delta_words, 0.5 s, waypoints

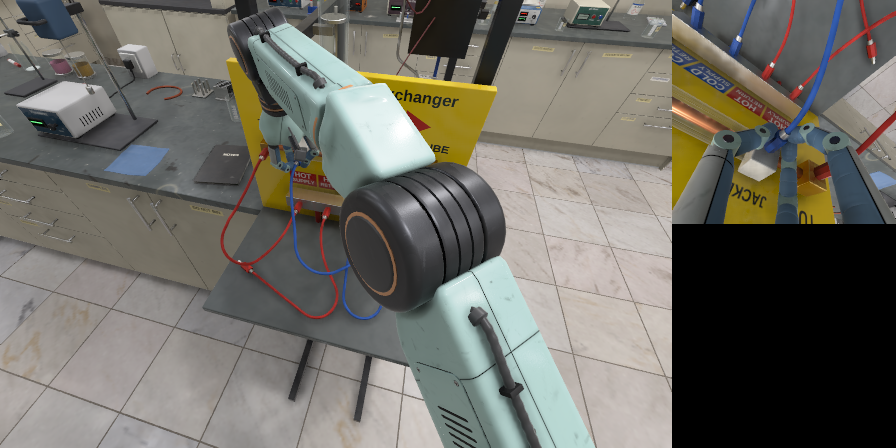R -87 388 524, 6 97 25, -99 2 14, 7, tips 0 -17 147, 9 6 142, -1 8 141. Base. Head 14 49. Camera 1544, 0 75 66, 100 0 0

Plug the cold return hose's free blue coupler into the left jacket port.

R right 1 up 1 away 4 tipaway 1 ccw 1 open 30t500539471i465479465m527477466 B500500500
